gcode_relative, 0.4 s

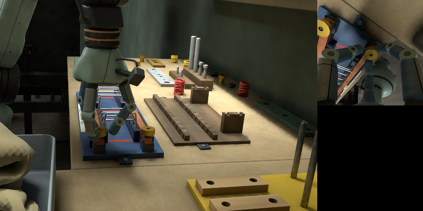R 236 -408 56, 0 0 -100, -100 -4 0, 31, tips 0 -23 145, 22 11 146, -21 9 145. Base. Camera 171 -1050 304, 25 92 -30, 97 -24 7

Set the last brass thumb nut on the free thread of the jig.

G91 G1 X-1.0 Y-1.9 Z17.0 A0.0 B0.0 C-0.5 S36.1
M100 (thumb) 0.0 1.2 0.0
M100 (index) -0.2 -0.9 -0.3
M100 (middle) 1.6 0.0 0.9
